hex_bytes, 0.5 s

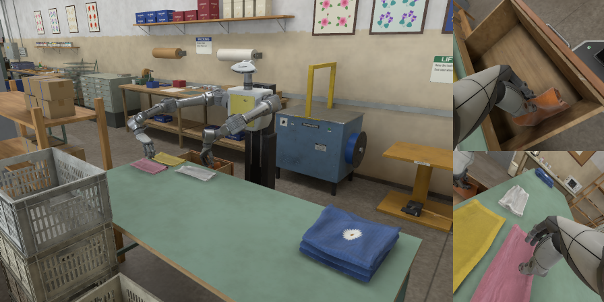R -513 714 1964, 2 100 -2, 71 -3 -70, 51, tips 13 17 134, 25 84 135, 6 84 135, -11 85 131. L -117 842 2076, 36 88 -31, 67 -48 -57, 3, tips 16 -34 136, 26 -53 135, 7 -54 136, -11 -52 131. Base. Camera 1600, 0 33 94, 100 1 0

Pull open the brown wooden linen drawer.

80080080080080080081380080080080080080080080080080080080080D58C8297C880D805FFF80080080080080080080580F801800800800800800800
